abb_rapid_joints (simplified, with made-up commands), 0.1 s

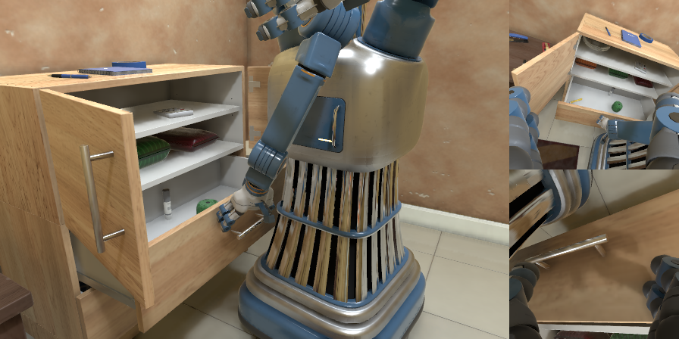R joints -49 117 -38 87 34 27 37, 298 -109 445, -18 -49 -86, 94 -34 0, 106, tips 0 -65 116, 15 64 117, -15 63 118. L joints 18 38 -6 95 54 76 -24, 498 164 931, 9 -94 -32, -90 -22 37, 115, tips 0 72 116, 15 -71 117, -15 -71 117. Torso joints 76. Camera 945 495 877, -71 -63 -33, -66 75 -1
T_ROB_R: MoveAbsJ [-48.7,116.5,-37.8,86.7,33.7,26.7,36.8], v10, fine, tool0;
T_ROB_R: g_MoveTo 105.9;
T_ROB_R: Set_thumb [0.0,-65.1,115.9];
T_ROB_R: Set_index [15.5,63.6,117.5];
T_ROB_R: Set_middle [-15.0,63.2,117.6];
T_ROB_L: MoveAbsJ [18.4,38.0,-5.6,94.6,53.9,76.5,-23.8], v10, fine, tool0;
T_ROB_L: g_MoveTo 114.6;
T_ROB_L: Set_thumb [0.0,72.0,115.6];
T_ROB_L: Set_index [15.2,-70.7,117.3];
T_ROB_L: Set_middle [-15.2,-70.7,117.3];
Set_torso [75.8];

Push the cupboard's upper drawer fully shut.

T_ROB_R: MoveAbsJ [-46.1,116.1,-38.4,87.8,33.2,24.7,35.0], v150, fine, tool0;
T_ROB_R: g_MoveTo 105.8;
T_ROB_R: Set_thumb [0.0,-65.1,115.8];
T_ROB_R: Set_index [15.5,64.3,117.3];
T_ROB_R: Set_middle [-15.2,62.9,117.0];
T_ROB_L: MoveAbsJ [18.4,38.1,-5.6,94.6,53.9,76.4,-23.8], v10, fine, tool0;
